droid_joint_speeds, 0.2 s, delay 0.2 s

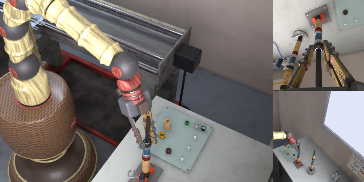R joints 26 5 20 82 -8 50 17, 621 -317 247, 30 -26 -92, 64 77 -1, 28. Torso joints 17. Camera 707 -914 1166, -13 65 -75, 98 20 0

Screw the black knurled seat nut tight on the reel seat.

[-0.22, 0.45, -0.11, -0.50, -0.45, 0.87, 2.11, 0.82, 0.000]
